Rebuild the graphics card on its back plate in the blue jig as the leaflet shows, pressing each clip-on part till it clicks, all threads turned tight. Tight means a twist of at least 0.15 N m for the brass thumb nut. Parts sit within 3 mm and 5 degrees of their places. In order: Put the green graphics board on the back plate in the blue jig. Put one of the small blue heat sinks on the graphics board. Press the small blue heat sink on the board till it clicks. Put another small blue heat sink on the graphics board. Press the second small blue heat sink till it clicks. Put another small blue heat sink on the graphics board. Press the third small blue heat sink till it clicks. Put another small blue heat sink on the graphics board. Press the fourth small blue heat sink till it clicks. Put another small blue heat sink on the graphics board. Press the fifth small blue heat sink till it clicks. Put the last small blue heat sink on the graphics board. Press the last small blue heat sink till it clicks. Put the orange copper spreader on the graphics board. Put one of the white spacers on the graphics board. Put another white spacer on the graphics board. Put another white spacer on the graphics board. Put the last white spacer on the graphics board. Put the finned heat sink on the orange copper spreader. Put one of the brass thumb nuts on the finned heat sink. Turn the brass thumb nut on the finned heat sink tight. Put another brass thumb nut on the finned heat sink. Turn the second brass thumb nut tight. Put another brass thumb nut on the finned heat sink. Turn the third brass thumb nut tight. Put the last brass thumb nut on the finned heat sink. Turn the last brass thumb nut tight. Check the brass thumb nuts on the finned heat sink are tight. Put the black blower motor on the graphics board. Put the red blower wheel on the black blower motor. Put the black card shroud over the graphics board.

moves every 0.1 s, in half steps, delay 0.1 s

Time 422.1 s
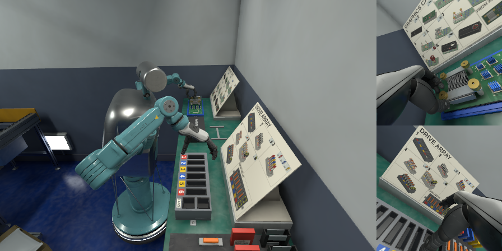C531 R505615388500600500598500482096t515488623i521606624m504606625e428599352 L501660636513599504407514465027t515474624i524432625m506433626e401625613

L498502501503504501500t500496499i500502499m500502499
L498500501500504500500t501485496i499507498m500507497
L500500500500506500500t503474490i498511496m500510494
L500500500500512500500t504467485i497516494m499515493
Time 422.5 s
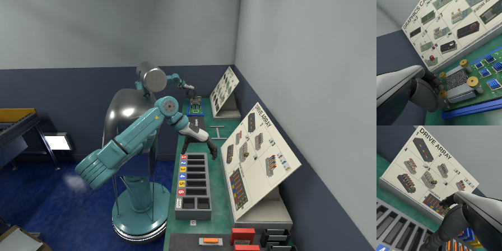C531 R505615388500600500598500482096t515488623i521606624m504606625e428599352 L500661636513599505406514467016t516468624i524437625m506438624e401625613

L501500502500530500500
L501500502500546500500t503468485i497517493m499514493
L501500502500554500500
L503500501500556500500t502470486i498519493m500513494
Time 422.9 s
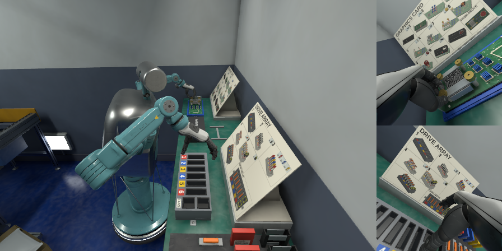C531 R505615388500600500598500482096t515488623i521606624m504606625e428599352 L500661637513599502401513490012t517466623i523437625m505441624e401624614

L502500499500558500500t500470486
L501498497500558500500
L501498497498558501500t496471486m501510495
L503498496498556501500
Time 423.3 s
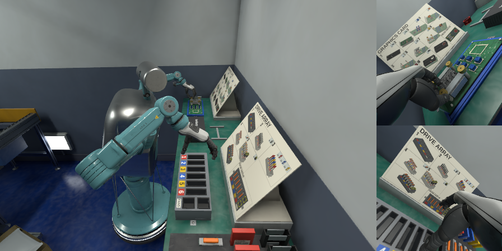C531 R505615389500600500598500482096t515488623i521606624m504606625e429599352 L500661637513599496406514530010t523465623i525436625m505444623e408622616

L502498495500536500500t492472487i496520492m501507496
L498498492500516500500t489474488m500505497
L498496492
Lt487475489i496519493m501504498
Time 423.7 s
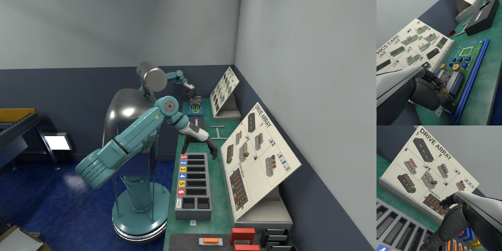C531 R505615389500600500598500482096t515488623i521606624m504606625e429599352 L500661638513599494414514549008t525464623i525436625m505446622e416619617

hold
Lt495488496i498510497m501502499
Lt500500499i500501500m499500500
Lt500501500i500499500m499499500
L498494492t499501500i500498500m500498500
L499486494t499501500i500497500m500498500
